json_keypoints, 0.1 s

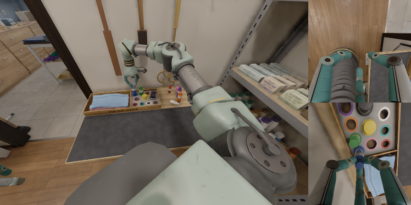R 649 -268 115, 0 0 -100, -29 96 0, 17, tips 0 -17 146, 14 8 147, -14 8 147. L 390 301 144, 18 1 -98, 98 1 18, 48, tips 0 32 147, 27 -16 147, -28 -16 147. Base. Head -36 46. Camera 92 -46 546, 56 -41 -72, -58 -81 0
{"right": {"points": [648.6, -268.1, 234.8, 653.9, -285.8, 114.8, 643.4, -250.8, 114.7], "thumb": [0.0, -17.0, 146.2], "index": [13.9, 7.6, 147.0], "middle": [-13.9, 7.8, 146.5]}, "left": {"points": [368.2, 300.8, 262.5, 423.1, 301.8, 150.6, 356.3, 301.1, 138.4], "thumb": [0.0, 31.7, 146.6], "index": [27.4, -15.7, 146.9], "middle": [-28.0, -16.4, 147.1]}, "base": [0.0, 0.0, 0.000], "head": [-0.621, 0.800]}

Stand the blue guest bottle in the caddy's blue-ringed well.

{"right": {"points": [648.3, -268.9, 232.5, 651.3, -279.1, 112.5, 645.3, -258.8, 112.5], "thumb": [0.0, -10.8, 144.1], "index": [6.5, 2.5, 143.5], "middle": [-6.7, 3.7, 143.2]}, "left": {"points": [368.2, 300.8, 262.6, 423.1, 301.7, 150.6, 356.2, 301.0, 138.4], "thumb": [0.0, 31.9, 146.6], "index": [27.4, -15.5, 147.0], "middle": [-27.2, -15.8, 147.0]}, "base": [-0.1, -0.1, 0.001]}
